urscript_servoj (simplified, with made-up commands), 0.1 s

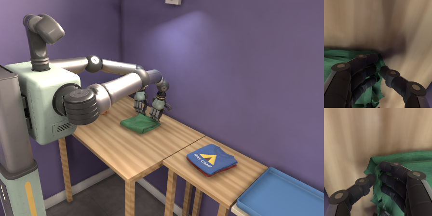R joints 96 -5 -134 35 -58 44 -39, 715 -64 45, 1 14 -99, -100 -1 -1, 7, tips 0 -13 145, 23 11 147, 0 12 146, -23 11 146. L joints 95 -6 -137 31 -57 48 -40, 719 72 42, 0 -13 -99, 100 0 0, 5, tips 0 11 145, 23 -9 146, 0 -11 147, -23 -9 146. Torso joints 674. Base. Camera -371 -962 788, 71 56 -43, 64 -76 6
right: servoj([1.6795, -0.0817, -2.3433, 0.6040, -1.0062, 0.7686, -0.6880])
right: rq_move(241)
right: set_thumb([0.000, -0.013, 0.145])
right: set_index([0.023, 0.011, 0.147])
right: set_middle([0.000, 0.012, 0.146])
right: set_ring([-0.023, 0.011, 0.146])
left: servoj([1.6617, -0.1015, -2.3998, 0.5446, -0.9924, 0.8309, -0.6907])
left: rq_move(246)
left: set_thumb([0.000, 0.011, 0.145])
left: set_index([0.023, -0.009, 0.146])
left: set_middle([0.000, -0.011, 0.147])
left: set_ring([-0.023, -0.009, 0.146])
set_torso([0.674])
set_base([0.000, 0.000, 0.0000])

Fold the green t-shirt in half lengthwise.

right: servoj([1.6708, -0.1053, -2.3793, 0.5594, -0.9944, 0.8087, -0.6874])
right: rq_move(228)
right: set_thumb([0.000, -0.016, 0.145])
right: set_index([0.023, 0.014, 0.147])
right: set_middle([0.000, 0.014, 0.147])
right: set_ring([-0.023, 0.013, 0.146])
left: servoj([1.6521, -0.1227, -2.4420, 0.5029, -0.9736, 0.8746, -0.6827])
left: rq_move(228)
left: set_thumb([0.000, 0.017, 0.145])
left: set_index([0.023, -0.012, 0.147])
left: set_middle([0.000, -0.013, 0.146])
left: set_ring([-0.023, -0.012, 0.147])
set_base([0.000, 0.000, -0.0002])
